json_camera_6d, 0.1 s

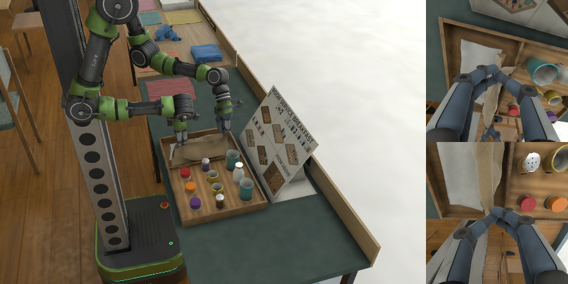R -134 4 1582, 1 78 63, 40 57 -72, 0, tips 0 -7 146, 12 0 147, -12 4 148. L 46 -47 1642, 0 77 64, 39 59 -70, 0, tips 0 3 146, 12 -7 148, -12 -5 147. Base. Camera 1135, -1 -77 -63
{"right": {"position": [-0.134, 0.004, 1.582], "rotation": [0.918, -0.256, 0.304, 0.398, 0.570, -0.719], "gripper": 0.000, "thumb": [0.000, -0.007, 0.146], "index": [0.012, 0.000, 0.147], "middle": [-0.012, 0.004, 0.148]}, "left": {"position": [0.046, -0.047, 1.642], "rotation": [0.919, -0.255, 0.301, 0.394, 0.591, -0.704], "gripper": 0.000, "thumb": [0.000, 0.003, 0.146], "index": [0.012, -0.007, 0.148], "middle": [-0.012, -0.005, 0.147]}, "base": [0.000, 0.000, 0.000]}

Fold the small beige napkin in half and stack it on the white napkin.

{"right": {"position": [-0.139, 0.001, 1.600], "rotation": [0.933, -0.236, 0.273, 0.360, 0.575, -0.734], "gripper": 0.000, "thumb": [0.000, 0.018, 0.131], "index": [0.012, -0.018, 0.136], "middle": [-0.012, -0.018, 0.136]}, "left": {"position": [0.045, -0.045, 1.653], "rotation": [0.932, -0.234, 0.277, 0.362, 0.600, -0.713], "gripper": 0.000, "thumb": [0.000, -0.021, 0.131], "index": [0.012, 0.015, 0.137], "middle": [-0.012, 0.013, 0.137]}, "base": [0.000, 0.000, 0.000]}
